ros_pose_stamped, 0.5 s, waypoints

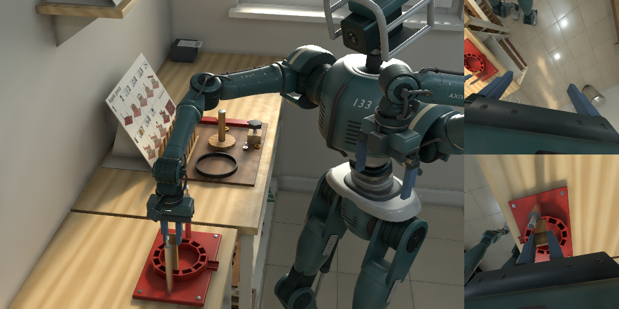R 580 -112 154, 0 0 -100, 71 -70 -1, 23. L 334 319 479, 0 0 -100, 0 100 0, 110. Base. Camera 1185 964 1158, -51 -69 -52, -81 59 1
right_pose: {position: {x: 0.5798, y: -0.1116, z: 0.1535}, orientation: {x: -0.923, y: -0.384, z: 0.001, w: 0.003}}
right_gripper: {position: 0.0231}
left_pose: {position: {x: 0.3339, y: 0.3187, z: 0.4794}, orientation: {x: 0.000, y: 1.000, z: 0.000, w: 0.000}}
left_gripper: {position: 0.1100}
base: {forward: 0.0000, left: 0.0000, turn_left: 0.000}

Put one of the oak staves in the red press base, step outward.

right_pose: {position: {x: 0.5766, y: -0.1147, z: 0.1194}, orientation: {x: -0.923, y: -0.384, z: -0.003, w: 0.001}}
right_gripper: {position: 0.0000}
left_pose: {position: {x: 0.3338, y: 0.3187, z: 0.4794}, orientation: {x: 0.000, y: 1.000, z: 0.000, w: 0.000}}
base: {forward: -0.0001, left: 0.0000, turn_left: 0.000}
